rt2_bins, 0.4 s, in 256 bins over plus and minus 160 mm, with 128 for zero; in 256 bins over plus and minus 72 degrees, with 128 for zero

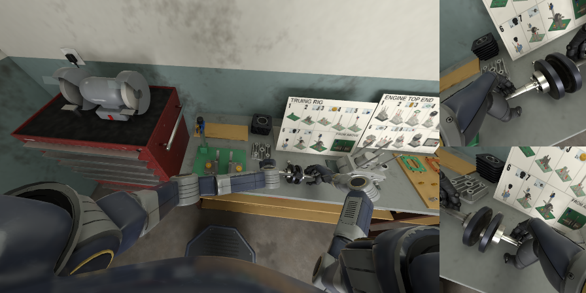R 438 -400 35, 1 26 -97, 100 -3 0, 37, tips 15 21 124, 21 72 125, 4 73 125, -12 73 121, -28 75 109. L 444 -221 34, -1 -26 -97, -100 3 0, 36, tips 15 -21 125, 21 -72 125, 4 -72 125, -12 -73 122, -28 -75 109. Base. Camera 104 6 730, 56 6 -82, 11 -99 0

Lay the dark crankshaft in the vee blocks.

0 128 128 128 128 128 128 190 128 131 128 128 124 128 128 125 128 128 124 128 128 123 128 128 128 128 128 128 128 201 128 125 128 128 132 128 128 131 128 128 133 128 128 133 128 128 128 128
